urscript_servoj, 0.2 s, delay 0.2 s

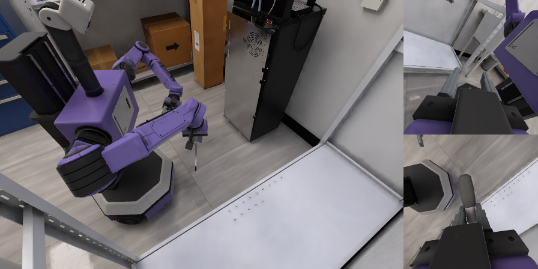R joints 143 39 48 114 -24 -74 -19, 440 -110 684, 0 25 -97, 100 0 0, 25. L joints 31 89 115 134 0 -57 -74, 285 117 588, -14 -98 -13, -91 7 42, 51. Torso joints 364. Base. Camera 473 -626 1312, -1 65 -76, 100 -1 -3
servoj([2.5044, 0.6855, 0.8371, 1.9825, -0.4261, -1.2936, -0.3233]) # right
rq_move(187) # right
servoj([0.5414, 1.5492, 2.0101, 2.3315, 0.0078, -0.9966, -1.2951]) # left
rq_move(116) # left
set_torso([0.364])
set_base([0.000, 0.000, 0.0000])

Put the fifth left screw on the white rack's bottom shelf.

servoj([2.4995, 0.6789, 0.8385, 1.9762, -0.4247, -1.2930, -0.3240]) # right
rq_move(254) # right
servoj([0.5411, 1.5497, 2.0097, 2.3295, 0.0086, -0.9985, -1.2944]) # left
set_base([0.036, 0.000, 0.0327])
